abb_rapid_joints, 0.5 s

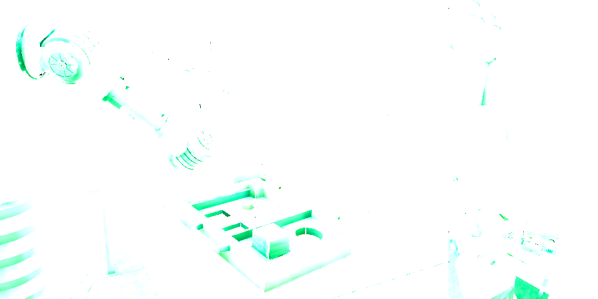R joints 22 41 116 18 -101 13, 462 -452 209, -6 -30 -95, 98 -21 0, 59, tips 15 -4 125, 15 97 125, 6 43 74, -10 40 66, -22 39 59. Torso joints 376. Base. Camera -785 -564 495, 95 9 -31, 10 -99 2
MoveAbsJ [21.8,40.8,116.4,18.3,-101.4,12.7], vmax, fine, tool0;
g_MoveTo 58.6;
Set_thumb [14.9,-3.6,124.5];
Set_index [14.8,96.8,125.2];
Set_middle [6.4,43.1,74.1];
Set_ring [-9.6,39.9,65.8];
Set_little [-21.6,38.8,59.1];
Set_torso [375.6];
Set_base [0.0,0.0,0.0];

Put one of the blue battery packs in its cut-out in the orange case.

MoveAbsJ [22.5,42.4,110.2,13.6,-100.7,16.6], vmax, fine, tool0;
g_MoveTo 58.8;
Set_thumb [14.9,-3.8,124.5];
Set_index [14.7,97.4,125.2];
Set_middle [6.4,43.1,73.6];
Set_ring [-9.7,40.1,65.1];
Set_little [-21.1,39.6,58.2];
Set_base [0.0,-0.1,0.0];
